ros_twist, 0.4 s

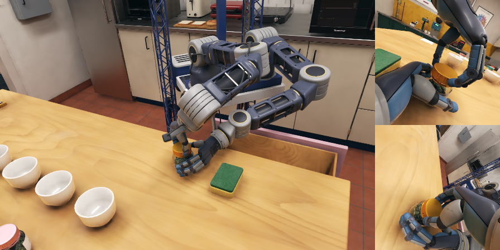R 664 -379 976, -1 0 -100, -98 -18 1, 46, tips 13 10 104, 16 69 105, 3 69 106, -11 62 102. L 660 -382 937, -33 -90 -28, -94 34 0, 81, tips 13 10 103, 18 -89 104, 4 -90 105, -10 -90 102. Camera 1257 -499 1456, -81 20 -56, 29 96 -7

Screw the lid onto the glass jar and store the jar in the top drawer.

right_twist: {linear: {x: 0.000, y: 0.000, z: 0.000}, angular: {x: 0.00, y: 0.00, z: 0.00}}
right_gripper: {position: 0.030}
right_thumb: {thumb_x: 0.000, thumb_y: 0.000, thumb_z: 0.000}
right_index: {index_x: 0.000, index_y: 0.000, index_z: 0.000}
right_middle: {middle_x: 0.000, middle_y: 0.000, middle_z: 0.000}
right_ring: {ring_x: 0.000, ring_y: 0.000, ring_z: 0.000}
left_twist: {linear: {x: 0.008, y: 0.021, z: 0.006}, angular: {x: 0.00, y: 0.00, z: 0.00}}
left_gripper: {position: 0.081}
left_thumb: {thumb_x: 0.000, thumb_y: 0.000, thumb_z: 0.000}
left_index: {index_x: 0.000, index_y: 0.000, index_z: 0.000}
left_middle: {middle_x: 0.000, middle_y: 0.000, middle_z: 0.000}
left_ring: {ring_x: 0.000, ring_y: 0.000, ring_z: 0.000}
